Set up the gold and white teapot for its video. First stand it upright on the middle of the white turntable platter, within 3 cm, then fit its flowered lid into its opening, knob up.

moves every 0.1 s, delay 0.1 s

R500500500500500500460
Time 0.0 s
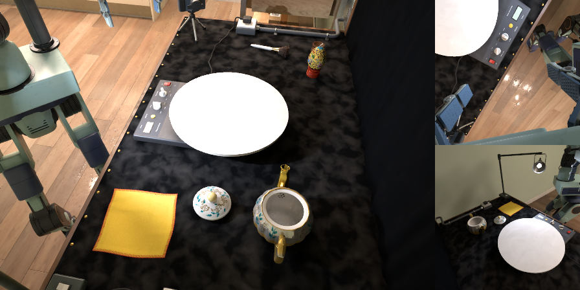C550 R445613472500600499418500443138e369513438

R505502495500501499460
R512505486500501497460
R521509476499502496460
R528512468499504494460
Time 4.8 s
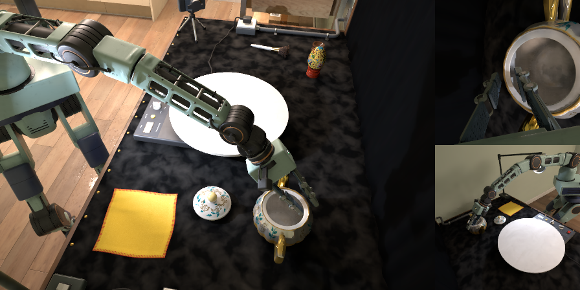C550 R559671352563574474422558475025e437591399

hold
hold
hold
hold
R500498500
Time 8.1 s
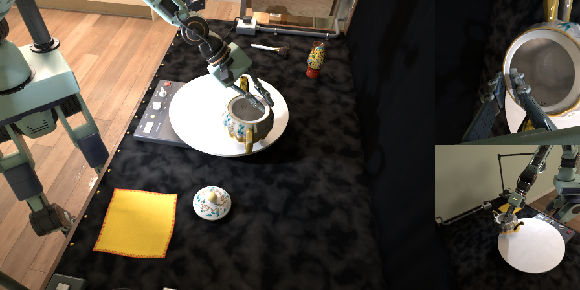C550 R537646420567573488429559461013e422541435

R484499548499496501500
R484499547499495501500
R485501547500496501500
R487505540500497501500
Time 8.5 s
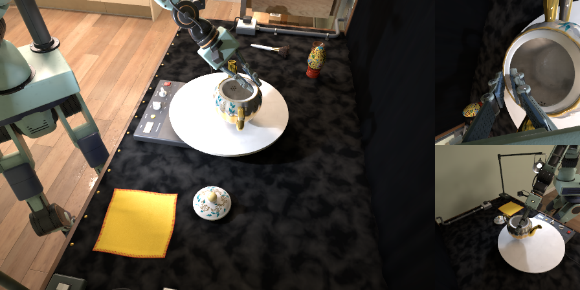C550 R531647439568573492431558456013e417538449

R490511531
R492514522500499501500
R494513515500499501500
R497511507499499501500
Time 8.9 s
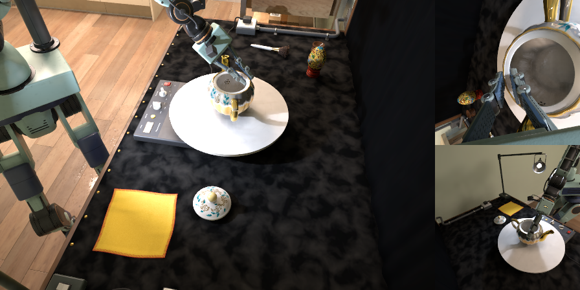C550 R526652454568573494433559455013e415540461

R498509502
R499504501
hold
hold
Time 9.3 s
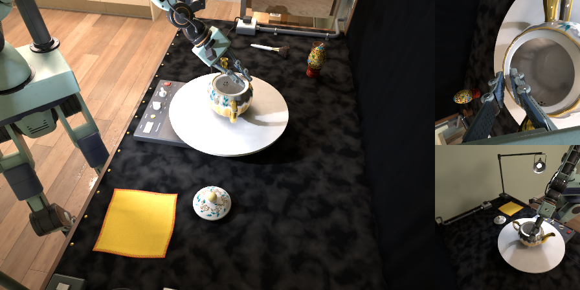C550 R526655456568573494433558454013e416542464

R499501499500500500524
hold
hold
R500501500
hold
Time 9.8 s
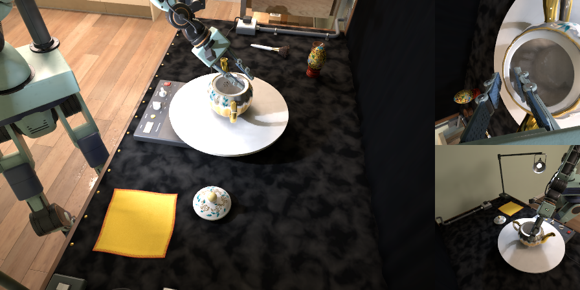C550 R526655455568573495433559454035e416542464

hold
hold
hold
R492491501
R482481502
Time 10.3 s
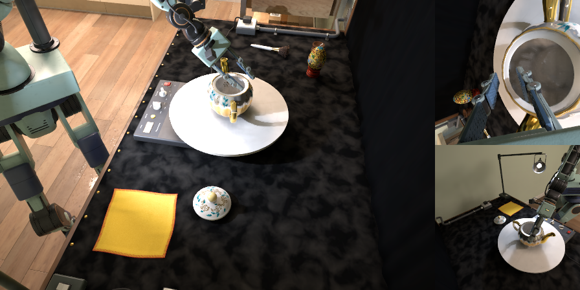C550 R525655455568573494433558454038e416542464

R475472502
R472470500500500501514
R472470491499498503500
R474474480498496505500
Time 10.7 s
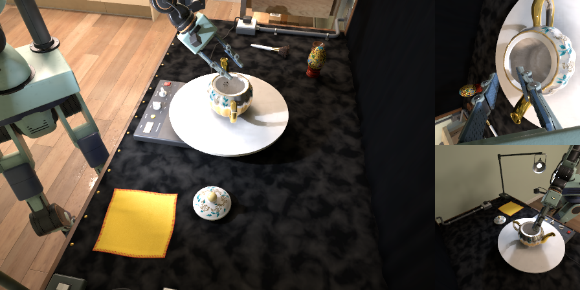C550 R514643456567574495433558454041e405532463

R483484470497494507500
R492494465496493508500
R496498460496492508500
R496498455496491509500e502498451
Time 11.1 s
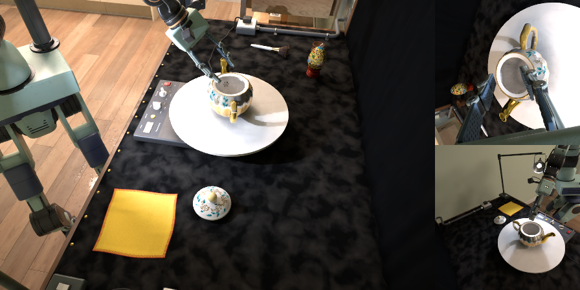C550 R508637442560580497432549445052e399524446

R496498450496490510500e502502455
R496499447496489511500e504505457
R495500444495489512500e505507461
R495502445495489511500
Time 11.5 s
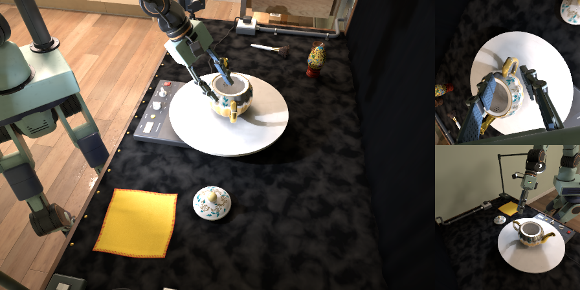C550 R505636420547588499435534432052e400524426

R495506445495490511500
R495513446495490511500
R495520449495490510500
R495528451495491509500
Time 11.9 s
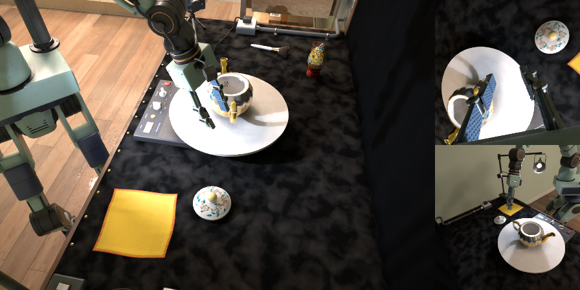C550 R503640396531595499443518420052e404530412

R495533456495492509500
R496537460495492508500
R496541462496493507500
R497542467497494506500
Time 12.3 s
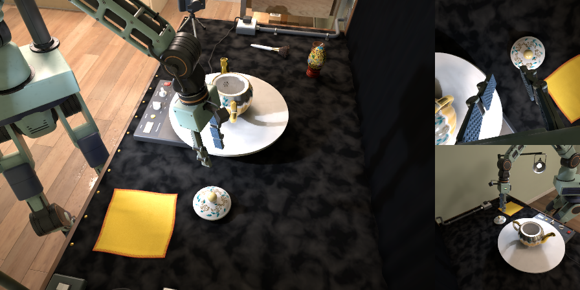C550 R501656377519598496452506412052e413542401

R498541474497495505500
R500533484
R502523492498499500500
R501512497
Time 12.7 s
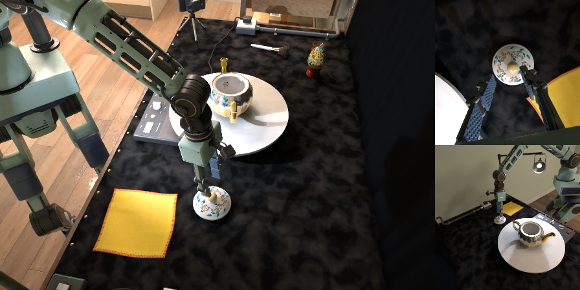C550 R500672367513599495458501409052e420555395

hold
hold
hold
R500508496500501500500
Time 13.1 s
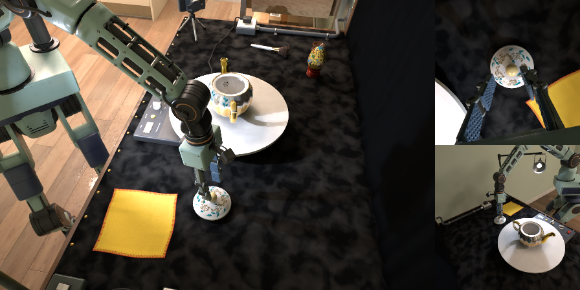C550 R500674367513599494458500409052e421556394

R500516492500502500500
R500519493
R501515496
R501509499500500500500
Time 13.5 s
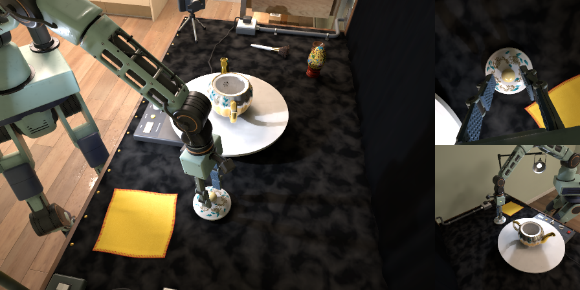C550 R500680365513599494456500410052e423560393

hold
R500500500
R500500500500500500460
R500500500500500500460
R500500500500500500460
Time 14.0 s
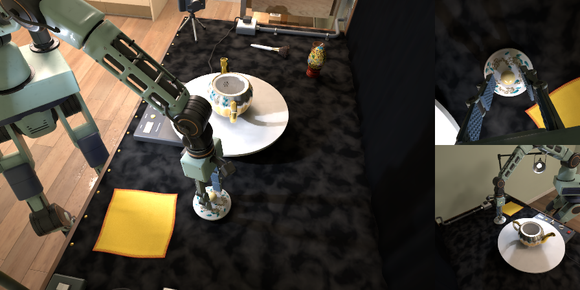C550 R501681364513599494456500410052e424562393

R500500500500500500460
R500500500500500500468
hold
hold
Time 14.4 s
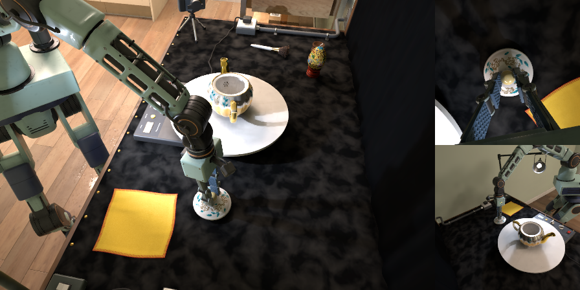C550 R501681364513599494456500410026e424562392

hold
R500487501
R500473502
R501459505
